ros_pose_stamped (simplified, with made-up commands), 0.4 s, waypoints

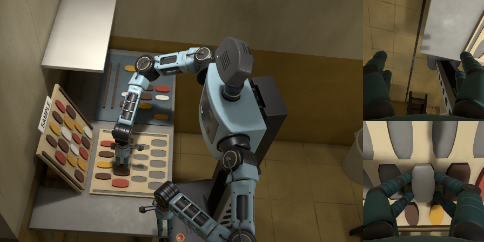R 431 -88 29, 0 0 -100, 23 97 0, 33, tips 19 -25 130, 19 24 131, -19 25 131, -19 -25 131. L 322 272 171, 0 0 -100, 0 -100 0, 112, tips 19 66 131, 19 -66 131, -19 -66 131, -19 66 131. Base. Camera 524 830 1628, -20 -55 -81, -97 20 11
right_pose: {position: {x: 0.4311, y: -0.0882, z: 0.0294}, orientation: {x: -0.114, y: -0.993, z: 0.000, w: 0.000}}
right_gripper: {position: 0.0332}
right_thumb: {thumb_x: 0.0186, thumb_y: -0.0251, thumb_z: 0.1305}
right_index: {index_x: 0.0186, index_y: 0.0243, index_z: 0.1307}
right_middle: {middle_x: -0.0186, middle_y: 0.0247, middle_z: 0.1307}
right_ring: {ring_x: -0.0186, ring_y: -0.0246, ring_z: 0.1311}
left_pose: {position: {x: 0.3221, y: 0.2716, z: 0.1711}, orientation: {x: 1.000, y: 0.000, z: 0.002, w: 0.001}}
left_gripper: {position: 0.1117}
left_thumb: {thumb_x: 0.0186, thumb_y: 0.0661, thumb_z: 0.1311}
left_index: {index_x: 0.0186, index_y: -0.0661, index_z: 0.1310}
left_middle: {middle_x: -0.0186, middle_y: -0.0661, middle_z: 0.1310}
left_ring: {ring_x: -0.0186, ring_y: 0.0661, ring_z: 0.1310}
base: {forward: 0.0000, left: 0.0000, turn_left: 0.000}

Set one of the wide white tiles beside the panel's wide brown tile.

right_pose: {position: {x: 0.4311, y: -0.0884, z: 0.0283}, orientation: {x: -0.114, y: -0.993, z: 0.000, w: -0.001}}
right_gripper: {position: 0.0375}
right_thumb: {thumb_x: 0.0186, thumb_y: -0.0272, thumb_z: 0.1305}
right_index: {index_x: 0.0186, index_y: 0.0265, index_z: 0.1308}
right_middle: {middle_x: -0.0186, middle_y: 0.0269, middle_z: 0.1308}
right_ring: {ring_x: -0.0186, ring_y: -0.0268, ring_z: 0.1312}
left_pose: {position: {x: 0.3221, y: 0.2717, z: 0.1710}, orientation: {x: 1.000, y: 0.000, z: 0.002, w: 0.000}}
base: {forward: -0.0001, left: -0.0002, turn_left: 0.000}
